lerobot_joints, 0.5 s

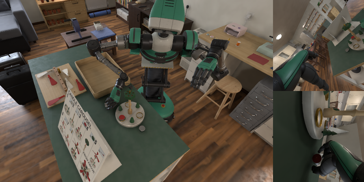R joints 95 78 -99 130 15 -78 34, 518 -364 23, 22 -74 -64, 96 29 0, 32, tips 15 14 124, 15 80 126, 7 44 74, -10 40 66, -21 40 59. L joints 78 38 -20 114 63 -90 1, 556 149 309, 42 -6 -90, -65 67 -35, 96, tips 15 12 123, 21 -106 124, 4 -106 125, -13 -107 122, -28 -104 102. Torso joints 153. Base. Camera 1109 -154 834, -67 -2 -74, -5 100 2
{"right_j1.pos": 94.6, "right_j2.pos": 77.8, "right_j3.pos": -99.5, "right_j4.pos": 130.2, "right_j5.pos": 15.0, "right_j6.pos": -77.8, "right_j7.pos": 34.2, "right_grip.pos": 34, "right_thumb_x.pos": 15.1, "right_thumb_y.pos": 14.3, "right_thumb_z.pos": 124.3, "right_index_x.pos": 14.8, "right_index_y.pos": 79.9, "right_index_z.pos": 125.5, "right_middle_x.pos": 6.6, "right_middle_y.pos": 43.6, "right_middle_z.pos": 73.7, "right_ring_x.pos": -9.9, "right_ring_y.pos": 40.1, "right_ring_z.pos": 66.1, "right_little_x.pos": -21.1, "right_little_y.pos": 39.6, "right_little_z.pos": 59.1, "left_j1.pos": 78.4, "left_j2.pos": 38.1, "left_j3.pos": -20.1, "left_j4.pos": 114.4, "left_j5.pos": 63.3, "left_j6.pos": -90.3, "left_j7.pos": 0.6, "left_grip.pos": 100, "left_thumb_x.pos": 15.0, "left_thumb_y.pos": 12.0, "left_thumb_z.pos": 123.1, "left_index_x.pos": 21.1, "left_index_y.pos": -105.7, "left_index_z.pos": 124.2, "left_middle_x.pos": 4.0, "left_middle_y.pos": -106.2, "left_middle_z.pos": 125.3, "left_ring_x.pos": -12.6, "left_ring_y.pos": -106.9, "left_ring_z.pos": 121.5, "left_little_x.pos": -28.1, "left_little_y.pos": -104.4, "left_little_z.pos": 102.2, "t1.pos": 152.6, "forward.pos": 0.0, "left.pos": 0.0, "turn_left.pos": 0.0}

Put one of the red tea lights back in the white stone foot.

{"right_j1.pos": 94.6, "right_j2.pos": 77.8, "right_j3.pos": -99.4, "right_j4.pos": 130.2, "right_j5.pos": 15.0, "right_j6.pos": -77.7, "right_j7.pos": 34.2, "right_grip.pos": 18, "right_thumb_x.pos": 15.3, "right_thumb_y.pos": 23.8, "right_thumb_z.pos": 124.4, "right_index_x.pos": 14.8, "right_index_y.pos": 67.6, "right_index_z.pos": 125.6, "right_middle_x.pos": 6.6, "right_middle_y.pos": 43.7, "right_middle_z.pos": 73.8, "right_ring_x.pos": -9.9, "right_ring_y.pos": 40.0, "right_ring_z.pos": 66.0, "right_little_x.pos": -20.8, "right_little_y.pos": 39.6, "right_little_z.pos": 59.2, "left_j1.pos": 78.4, "left_j2.pos": 38.1, "left_j3.pos": -20.1, "left_j4.pos": 114.4, "left_j5.pos": 63.3, "left_j6.pos": -90.3, "left_j7.pos": 0.6, "left_grip.pos": 100, "left_thumb_x.pos": 15.0, "left_thumb_y.pos": 12.0, "left_thumb_z.pos": 123.1, "left_index_x.pos": 21.1, "left_index_y.pos": -105.6, "left_index_z.pos": 124.2, "left_middle_x.pos": 4.0, "left_middle_y.pos": -106.2, "left_middle_z.pos": 125.3, "left_ring_x.pos": -12.6, "left_ring_y.pos": -106.9, "left_ring_z.pos": 121.5, "left_little_x.pos": -28.1, "left_little_y.pos": -104.4, "left_little_z.pos": 102.2, "t1.pos": 152.6, "forward.pos": -0.1, "left.pos": 0.0, "turn_left.pos": 0.0}
